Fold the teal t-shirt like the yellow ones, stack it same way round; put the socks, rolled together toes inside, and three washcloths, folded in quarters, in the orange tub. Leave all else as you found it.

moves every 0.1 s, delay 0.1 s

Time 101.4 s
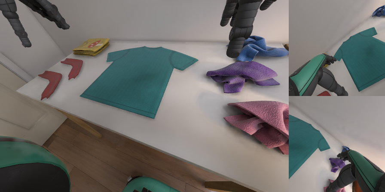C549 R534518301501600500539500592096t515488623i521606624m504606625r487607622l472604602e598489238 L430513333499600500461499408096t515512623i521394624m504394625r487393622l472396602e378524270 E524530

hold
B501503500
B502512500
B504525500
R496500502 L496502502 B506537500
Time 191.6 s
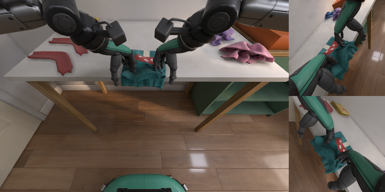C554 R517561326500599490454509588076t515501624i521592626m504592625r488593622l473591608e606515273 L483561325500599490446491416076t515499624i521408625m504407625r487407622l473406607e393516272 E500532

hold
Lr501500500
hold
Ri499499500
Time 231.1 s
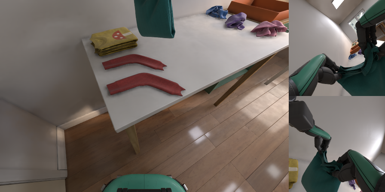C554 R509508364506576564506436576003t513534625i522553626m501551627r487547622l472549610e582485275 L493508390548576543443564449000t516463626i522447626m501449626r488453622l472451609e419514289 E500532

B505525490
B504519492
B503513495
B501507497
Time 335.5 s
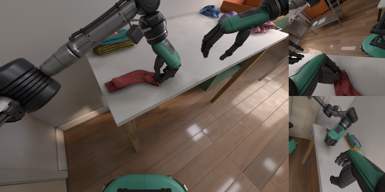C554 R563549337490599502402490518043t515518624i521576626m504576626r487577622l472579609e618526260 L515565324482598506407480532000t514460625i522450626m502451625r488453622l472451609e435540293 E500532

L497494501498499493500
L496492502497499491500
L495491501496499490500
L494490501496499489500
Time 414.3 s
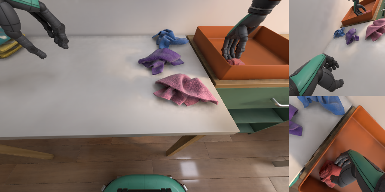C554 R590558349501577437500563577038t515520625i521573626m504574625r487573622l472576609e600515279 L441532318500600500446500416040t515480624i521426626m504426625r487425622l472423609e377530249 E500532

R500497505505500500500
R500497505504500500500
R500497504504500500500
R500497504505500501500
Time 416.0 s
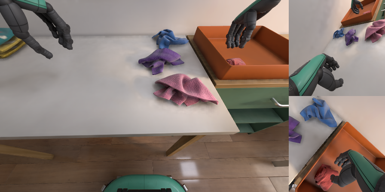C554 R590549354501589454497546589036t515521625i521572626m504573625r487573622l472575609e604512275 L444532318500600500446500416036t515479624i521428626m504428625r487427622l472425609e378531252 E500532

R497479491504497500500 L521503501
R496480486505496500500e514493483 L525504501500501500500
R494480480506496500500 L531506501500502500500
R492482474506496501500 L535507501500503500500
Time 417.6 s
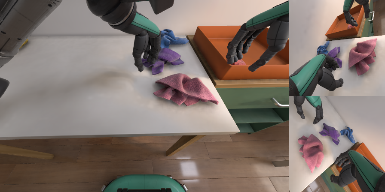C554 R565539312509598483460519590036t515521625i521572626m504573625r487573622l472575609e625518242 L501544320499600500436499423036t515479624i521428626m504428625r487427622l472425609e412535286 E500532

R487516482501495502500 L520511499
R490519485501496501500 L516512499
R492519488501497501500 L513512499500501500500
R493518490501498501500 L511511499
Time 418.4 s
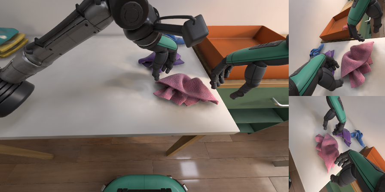C554 R557553301507599488450514585036t515521625i521572626m504573625r487573622l472575609e628523233 L514554320500600500434500425036t515479624i521428626m504428625r487427622l472425609e421539290 E500532

hold
hold
R500503499500498499500t500501500i500498500m500499500r500496500l500496500 L500503500
R500507499501495498500t500508499i500494499m500498500 L500507500e497500499
R500511498502493498500t500503500i500497500m500497500r500498500l500498500 L501511501
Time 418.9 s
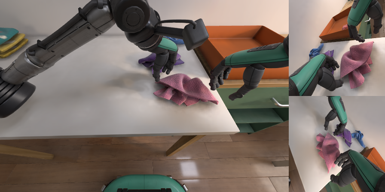C554 R557555301509599489448514584035t515522625i521571626m504572625r487571622l472573609e628523232 L515555320500600500434500425036t515479624i521428626m504428625r487427622l472425609e421540290 E500532

R500513497502492497500t500505499i500496499r500499500l500499500 L501512501
R500514497502492497500t501511498i499493499m500496499r500494500l500494500 L502513500
R500514498502492497500t500499500i500501500m500498500r500499500l500499500 L501512500
R500512498502493497500t500497501r500501500 L501511500
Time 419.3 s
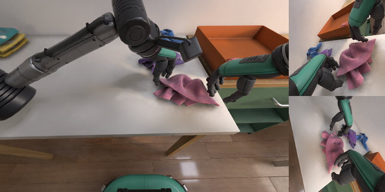C554 R557559300513599493440514579024t515528624i521566625m504569625r487568622l472570609e628524231 L515560320500600500434500425036t515479624i521428626m504428625r487427622l472425609e420541289 E500532

R500509498502494498500 L501508500
R500505498 L501504500
L500501500
hold
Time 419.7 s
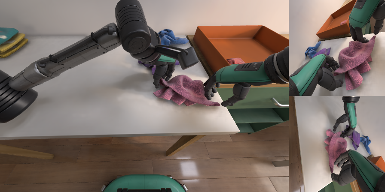C554 R557563299517599497434514574027t515526625i521568625m504568625r487569622l472570609e629525229 L516564321500600500434500425036t515479624i521428626m504428625r487427622l472425609e420543288 E500532

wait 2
L500500500
R500501500 L500501500
L500502500
L500502500
R500502499 L500502500
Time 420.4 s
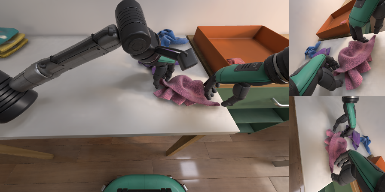C554 R557563299516599497434514574027t515526625i521568625m504568625r487569622l472571609e629525229 L516564321500600500434500425036t515479624i521428626m504428625r487427622l472425609e420544288 E500532

L500503500
hold
L500502500
L500502500
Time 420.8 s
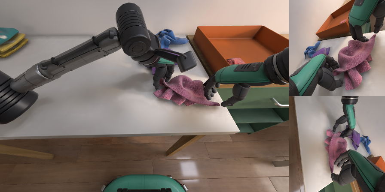C554 R557564299516599497434513574027t515526625i521568625m504568625r487569622l472571609e629525229 L516565321500600500434500425036t515479624i521428626m504428625r487427622l472425609e420544288 E500532

hold
Li501500500
Ri500501501 L500502500500500500500
hold
L500501499i500499500
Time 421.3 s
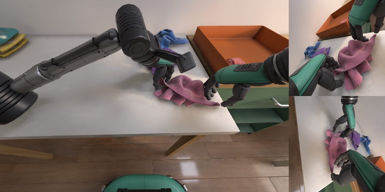C554 R557564299516599497434513574027t515526625i521568625m504568625r487569622l472571609e629525229 L516565321500600500434501425036t515479624i521428625m504428625r487427622l472425609e419544288 E500532

Rt500504500i500497500m500497500r500497500l500497500 Lt500497500i500503500m500503500r500503500l500503500
R500501501t500506500i500494500m500495500r500495500l500495500 Lt500495500i500505500m500505500r500505500l500505500
R499502502i500493500m500495500r500495500 Lt500495500m500505500r500505500l500505500
R498502502t500505500i500494500m500495500r500495500l500495500 Lt500495500i500505500m500505500r500505500l501505500
R497501502t500505500i500494500m500495500r500495500l500495500 Lt500496500i500505500m500505500r500505500l501505500
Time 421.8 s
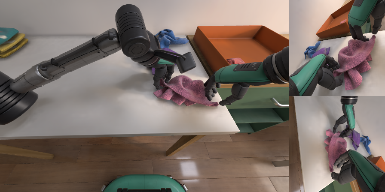C554 R557564300516599497434513574018t515530625i521562626m504564625r487565622l472566609e629525230 L516565321500600500434501425028t515475624i521431625m504432625r487431622l472430609e419544288 E500532

R498501502t500505500i500494500m500495500r500495500l500495500 Lt500496500i500505500m500505500r500505500l500505500
R498502502t500505500i500494500m500494500r500495500l500495500 Lt500496500i500506500m500505500r500506500l500505500
R498502503t500505500i500494500m500494500r500495500l500495500 Lt500496500i500506500m500505500r500506500l500505500
R498501503t500505500i500494500m500494500r500495500l501495500 Lt500496500i500506500m500506500r500506500l500505500
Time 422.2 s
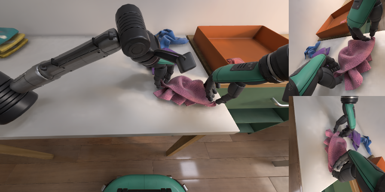C554 R556564301516599496434514574005t515536625i521555626m504558626r487559622l472560609e628524232 L516565321500600500434501425018t515470624i521436626m504438626r487437622l472436609e419544288 E500532

Rt500506500i501494499m500494500r500495500l501495500 L500502500t500495500i500506500m500506500r500506500l500505500
R499501500t500508499m500494499r500494500l500495500 Lt500495500i500506500m500506500r500506500l500505500
R500502500t500509499i500496499m500494500r500494500l500495500 Lt500495500i500507500m500506500r500506500l500505500
R500501500t501508499r500494500l500495500 Lt499494499i500508499m500506499r500506500l500505500
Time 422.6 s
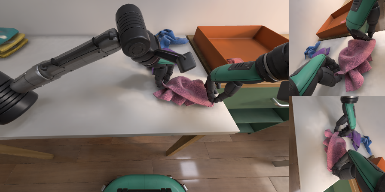C554 R555565301516599496434514574000t514539625i522549625m504550626r487552622l472554609e628524233 L516565321501600500434501425007t516466625i521442626m504445626r487445622l472442609e419544288 E500532

Rt502515494i498491496m501497498 Lt499494499i499505499m500506499r500506500l500505500
R500501500t504529487i498486493m501493495 Lt499494499i499502499m500506499l500505500
Rt506540480i497480490m501489494 Lt501484495i499510497m501505498l501505500
R500501500 Lt502471488i498518493m501508495
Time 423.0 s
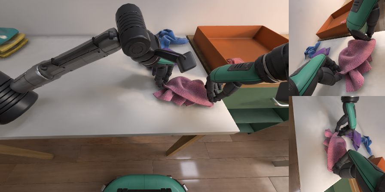C554 R555565301516599496434514574000t513542625i521548625m504548626r487547622l472550609e628524233 L516565321501600500434501425002t516465625i521446626m503448626r487451622l472447609e419544288 E500532

Lt504462480i498524489m502511493
hold
R500501500m498486492 Lt505463481
hold
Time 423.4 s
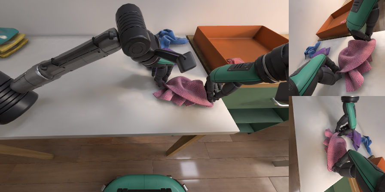C554 R555565301516599496434514574000t514546625i522548625m507550627r487547622l472549609e628524233 L516565321500600500434501425000t516462625i520447626m507448626r487452622l473451609e419544288 E500532

R500500500 L500501499
R500495501 L498496499
R499488502499501501500 L496490499
R498482504499502502500 L495483499
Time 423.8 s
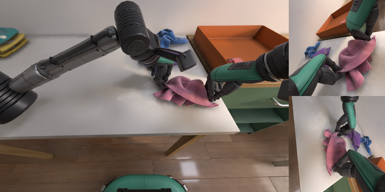C554 R555564302516599496434514574000t514546624i522549625m506550627r487547622l472549609e628524233 L515564320500600500434500425000t517462625i521447626m508448627r487452622l473451609e419544288 E500532

R498478504499502503500 L494478499
R499476504499502503500 L494476499
R499476504499502503500 L493475500
R498476505499502503500 L493476500
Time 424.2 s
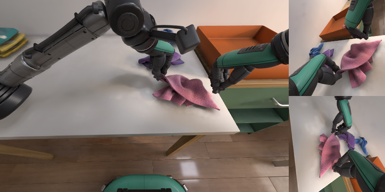C554 R554554303512599494436512576000t514546624i522549625m506550627r487547622l472549609e628523235 L513555320500600500434500425000t517462625i521447626m508448627r487452622l473451609e419540289 E500532

R498478504498502503500t501499500i499499500m498498498r500502500 L493478499
R498481503499502503500t501497500i499502500m498500498r500504500l500504500 L495481499500501501500
R499484503499502502500t500497499m498501499 L496484500
Rt501500499l500503500 L498491499
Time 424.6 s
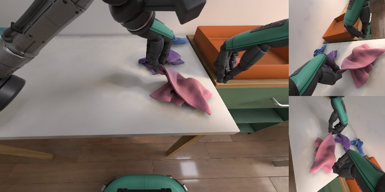C554 R554546305508599492438511577000t514543625i522550626m505550626r487548622l472550609e627521239 L510547320500600500434500425000t517462625i521447626m508448627r487452622l473451609e419536289 E500532

R500497500t501504498i500498500m499500500
hold
R500500500m500499500 L500499500
Rt501502499i500499499
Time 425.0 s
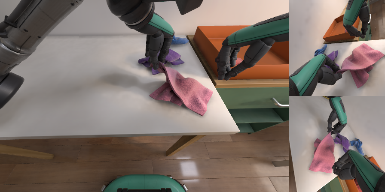C554 R553544305507599491438511578000t513543624i522551626m503551626r487550622l472553609e626520240 L509544320499600500433500426000t517462625i521447626m508448626r487452622l473451609e419535289 E500532

R500500500
hold
Rt501504499i500499500m500499499
Rt501502499i500499500m500500499r500502500l500501500 L498501500
R500498501t501493501i501507502m500508501r500509500l499508501 L493501500500499500500
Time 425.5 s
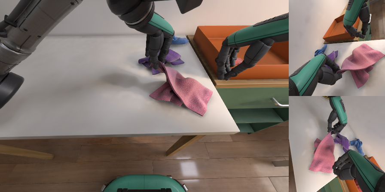C554 R553544305507599491438511578000t513543624i522551625m503550626r487550622l472553609e626520240 L510544320499600500433500426000t517462625i521447626m508448626r487452622l473451609e419535289 E500532

R499497501t501481501i500518501m500516501r500517501l499514501 L487501500
R498497502501501501500t501476501i500522500m500518500r500519500l499520500 L483502501
R498496502t500482500i499516500m501512499r501512499l501515499 L481503502500499500500e482501491
R498496502i499509499m501510499r500509499l501510499 L479503502
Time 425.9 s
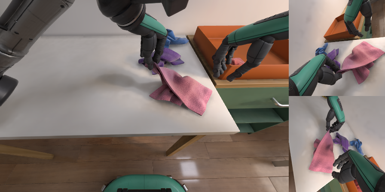C554 R553543306507599491438511578014t514532625i523562627m503561626r487562622l471563610e626520240 L506545320500600500434500425000t517462625i521447626m508448627r487452622l473451609e415536288 E500532

R497496502501501500500t501498500i499503499l501505500 L477502502500499500500
R495496503i499501499 L475503503
R494496504501501501500 L474503504500499500500
R494497504 L472503505500498500500
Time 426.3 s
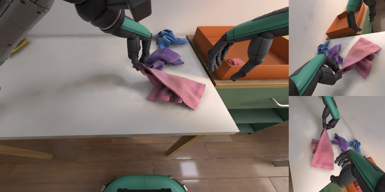C553 R552542307506600493439509579039t515519625i521574626m504574625r487574621l472577610e626520242 L495547321500600500435500424000t517462625i521447626m508448627r487452622l473451609e406537283 E500532

R492498503500501500500 L471502505500498500500
R489498503501501500500 L469503506500498500500
R486498504501501501500 L468503507500498500500
R483499505501501501500 L468503508500498500500
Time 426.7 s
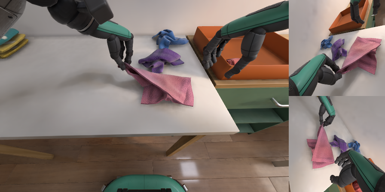C553 R549541309505600493440509580039t515520625i521574626m504574625r487574621l472577610e624519246 L484548323500600500437500422000t517462625i521447626m508448627r487452622l473451609e397539276 E500532

R479499505e492491517 L468502509500498500500
R476499505501501500500 L468502511500498500500
R474498505 L468502511500498500500
R473500504501500501500 L468502512500498500500e486496484
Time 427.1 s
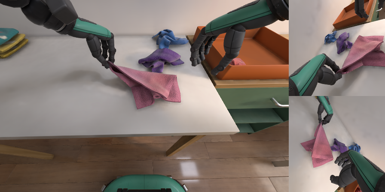C553 R539540311504600495441507581039t515520625i521574626m504574625r487574621l472577610e621516253 L468549328500600500440500420000t517462625i521447626m508448627r487452622l473451609e390539268 E500532

R473500505501500501500 L469502512500497500500e488495485
R474500505501501501500 L470502513
R475499505502501501500 L471501514500498501500
R476502505502501501500 L473502514500498501500
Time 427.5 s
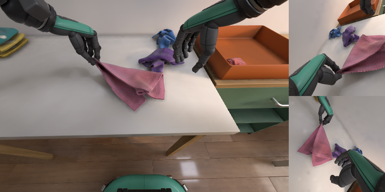C554 R528540314503600496442505581039t515520625i521574626m504574625r487574621l472577610e615513262 L455550333500600500442500418000t517462625i521447626m508448627r487452622l473451609e385538261 E500532

R476503506 L475501514500497500500
R476503506502500501500 L477501515
R477503505e487494513 L477501515501498500500
R478503504501501501500 L479501514
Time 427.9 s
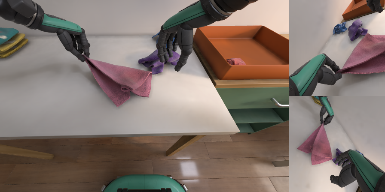C554 R517541316502600498442503582039t515520625i521574626m504574625r487574621l472577610e609512270 L444551339500600499445500417000t517462625i521447626m508448627r487452622l473451609e383538259 E500532

R480503505501501501500 L481501514500498501500
R481504505 L484500513500498500500
R483504504501500501500 L486500512
R485503503 L487500510501499500500
